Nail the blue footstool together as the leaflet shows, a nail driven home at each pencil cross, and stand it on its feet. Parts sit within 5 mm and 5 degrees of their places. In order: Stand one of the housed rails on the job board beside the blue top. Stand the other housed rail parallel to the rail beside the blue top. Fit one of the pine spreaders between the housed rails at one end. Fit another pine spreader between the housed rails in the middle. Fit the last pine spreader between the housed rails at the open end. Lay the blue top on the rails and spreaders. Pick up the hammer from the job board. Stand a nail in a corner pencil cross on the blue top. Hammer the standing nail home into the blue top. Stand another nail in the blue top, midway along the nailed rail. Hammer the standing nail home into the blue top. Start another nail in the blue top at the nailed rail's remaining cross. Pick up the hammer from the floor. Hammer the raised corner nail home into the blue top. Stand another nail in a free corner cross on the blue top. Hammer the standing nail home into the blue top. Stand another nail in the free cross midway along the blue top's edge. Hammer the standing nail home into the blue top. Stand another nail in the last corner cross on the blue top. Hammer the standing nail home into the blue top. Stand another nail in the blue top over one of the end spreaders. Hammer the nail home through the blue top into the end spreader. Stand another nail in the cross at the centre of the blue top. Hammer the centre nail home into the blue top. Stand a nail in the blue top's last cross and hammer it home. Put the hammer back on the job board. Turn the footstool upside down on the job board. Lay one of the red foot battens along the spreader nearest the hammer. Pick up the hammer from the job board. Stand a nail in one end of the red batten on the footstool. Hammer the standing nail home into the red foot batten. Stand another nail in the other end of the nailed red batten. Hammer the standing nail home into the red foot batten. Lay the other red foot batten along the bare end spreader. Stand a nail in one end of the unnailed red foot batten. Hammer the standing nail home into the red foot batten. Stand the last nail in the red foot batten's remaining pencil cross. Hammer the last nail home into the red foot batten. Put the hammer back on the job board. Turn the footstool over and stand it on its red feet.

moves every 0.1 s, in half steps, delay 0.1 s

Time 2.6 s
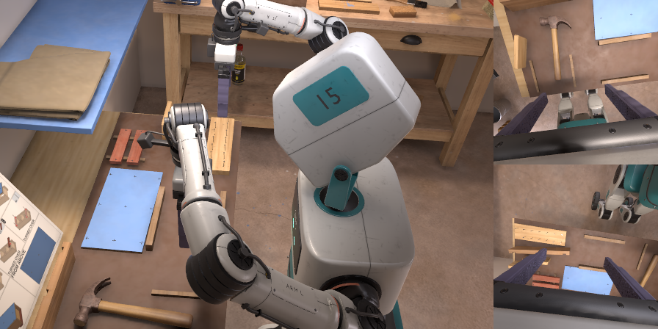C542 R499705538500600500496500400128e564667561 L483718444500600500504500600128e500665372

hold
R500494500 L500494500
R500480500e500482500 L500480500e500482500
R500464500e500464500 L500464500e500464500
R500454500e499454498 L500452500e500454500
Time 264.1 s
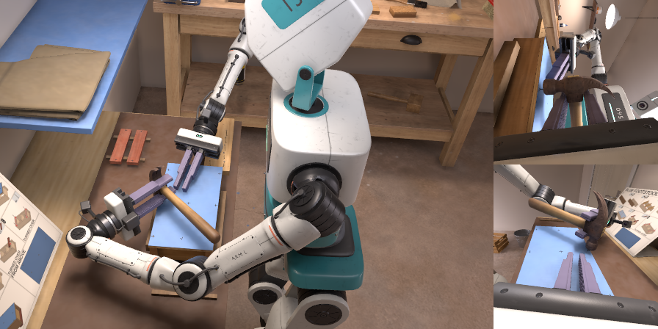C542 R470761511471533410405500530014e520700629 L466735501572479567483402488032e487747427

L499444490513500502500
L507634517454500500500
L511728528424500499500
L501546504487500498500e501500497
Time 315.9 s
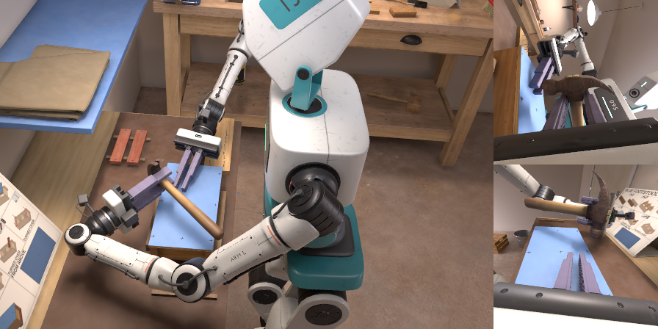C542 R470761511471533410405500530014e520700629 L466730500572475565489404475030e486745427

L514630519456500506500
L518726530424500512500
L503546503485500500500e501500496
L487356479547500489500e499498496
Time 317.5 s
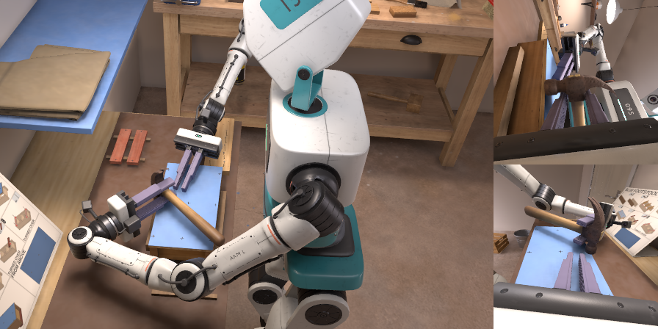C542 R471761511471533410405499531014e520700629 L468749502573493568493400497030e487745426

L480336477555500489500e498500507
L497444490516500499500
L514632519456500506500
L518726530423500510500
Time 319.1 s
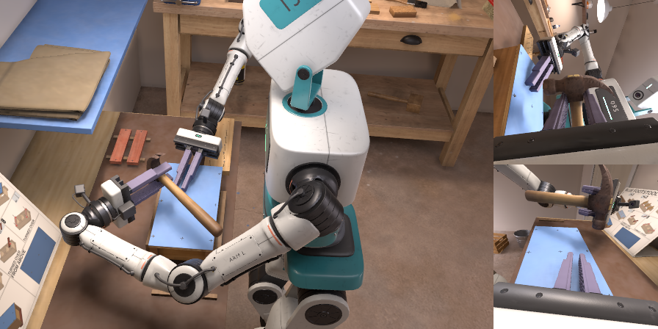C542 R470761511471533410405500531014e520700629 L467729499573480566489402481031e486745425

L503504501506500492500
L506642519453500498500
L513732527422500500500e502502499
L503548503485500499500e500500494
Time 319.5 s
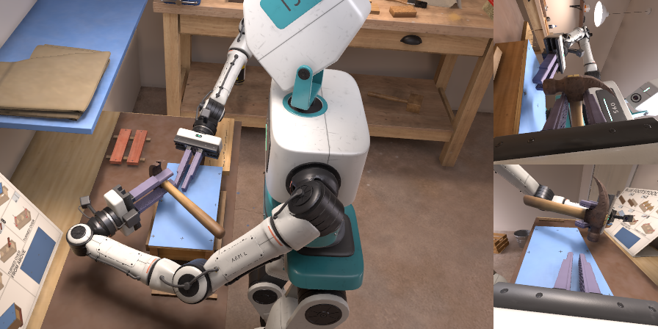C542 R470761511471533410405500531014e520700629 L468749502572488568484401499034e488746426

L491356484543498503500e498498492
L488336483552500500500e496498499
L499446492513502502500
L507634515454500500500
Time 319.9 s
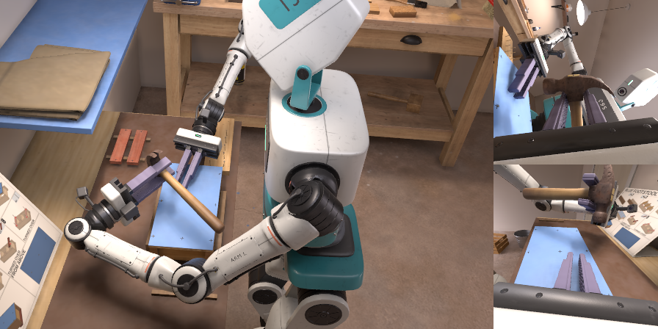C542 R471761511471533410405500531014e520700629 L467729500572474564486404478031e487746426

L508728527422500500500
L501546504485500499500e501502497
L493354485544498501500e499498492
L490334482554500500500e496498501
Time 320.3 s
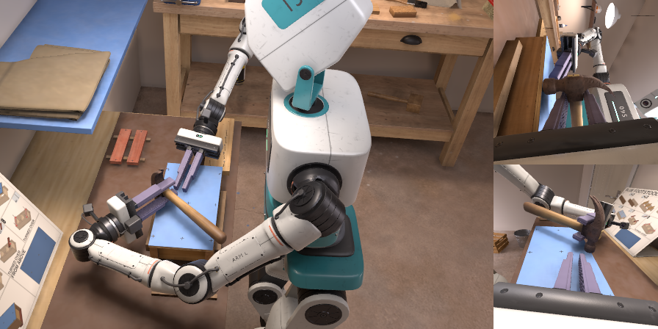C542 R470761511471533410405500530014e520700629 L467737501571479567485402486031e488747425

L499446492515502501500e494494502
L507634515456500499500e503502495
L510726524424500499500e502502499
L501544504485500499500e502502499
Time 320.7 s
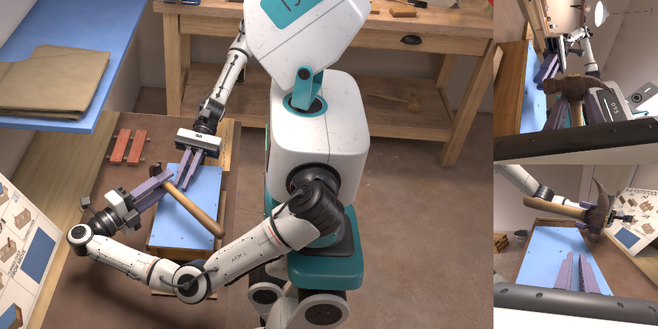C542 R470761511471533410405500531014e520700629 L468749502572489568485401500034e487746426

L493354485544500501500e499500498
L488334483554500500500
L499446492515500501500
L507632515456500499500
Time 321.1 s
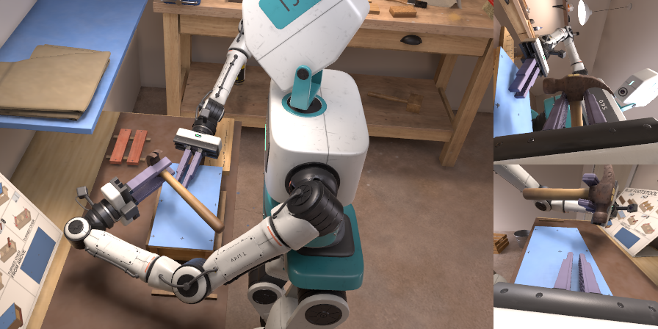C542 R471761511471533410405500531014e520700629 L467729500572475565486403479031e487746425

L510728524424500499500e501502502
L501546504485500499500e499498496
L493354483546500500500e499498496
L488334481554500500500
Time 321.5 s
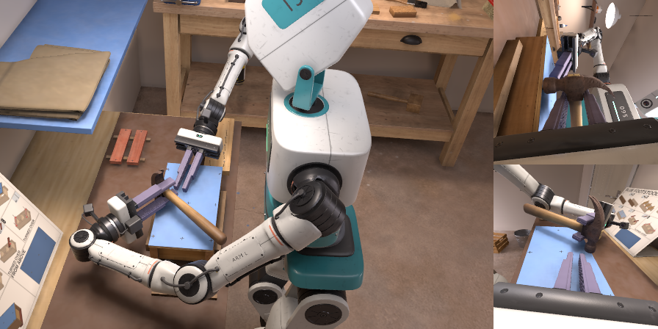C542 R470761511471533410405500530014e520700629 L467737501572479567485402486031e488747425

L498444492515502501500
L507630517456500499500
L510726526424500499500
L503546501485500499500e502500493
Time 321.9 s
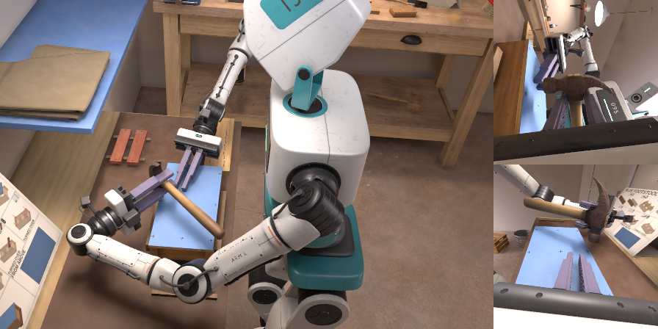C542 R470761511471533410405500531014e520700629 L468749502572489568485401500035e488747427

L493354483546498500500e497496490
L488334481554500500500
L498444492515502501500
L507632517454500500500
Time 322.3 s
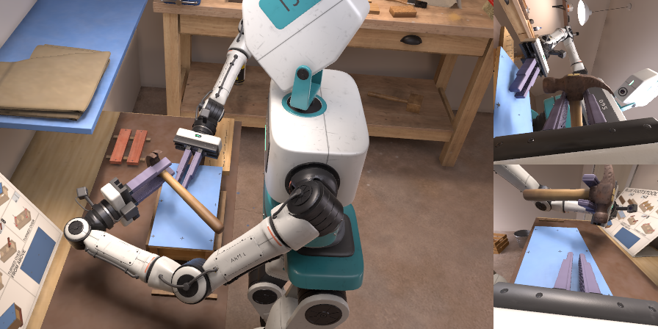C542 R471761511471533410405500531014e520700629 L467729500572475565486403478031e487746426

L510728526422500500500
L503546501485500499500e503502495
L493354483546498500500e498498494
L488334481556500499500e496498501
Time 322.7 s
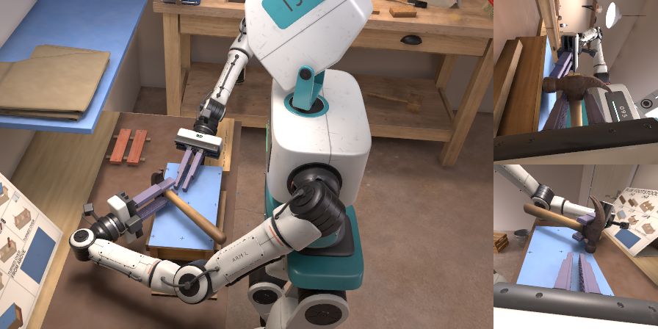C542 R470761511471533410405500530014e520700629 L467737501571479567485402486030e488747425

L499444492515502501500
L507632515454500500500
L508728525424500499500
L501546504487500498500e501502497
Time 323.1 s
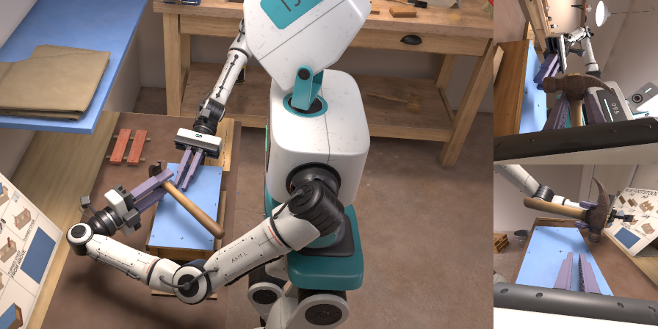C542 R470761511471533410405500531014e520700629 L468749502572489568485401500035e487746426

L493354485546498500500e499498492
L490334482554500500500
L499444492515502501500
L507632517456500499500
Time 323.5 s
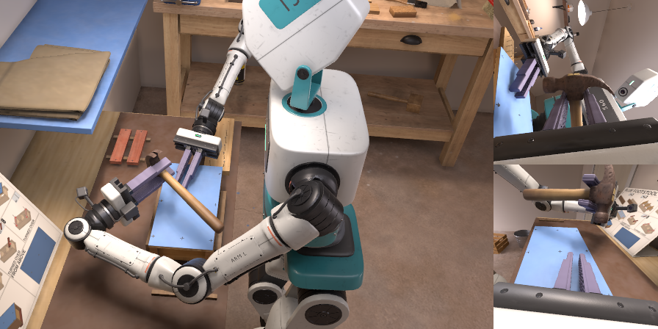C542 R471761511471533410405500531014e520700629 L467729500572475565486403479030e487746426

L510726526424500499500
L503546501485500499500e501500496
L493360483541500504500e494492489
L484372484528502516500
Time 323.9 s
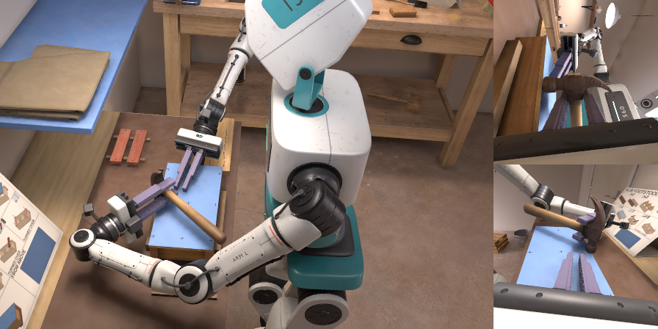C542 R470761511471533410405500530014e520700629 L467738501572481567486402487030e488746425

L490486495476500531500
L493536498469498520500
hold
hold
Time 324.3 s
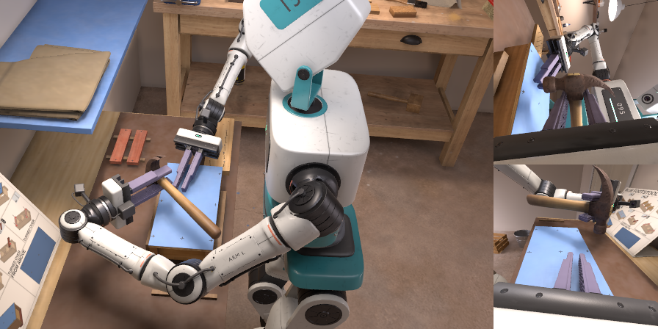C542 R470761511471533410405500531014e520700629 L466737500573500568500400500030e484741422

hold
L500498500500500500500
hold
L501456502518500517500
L499382503553500548500
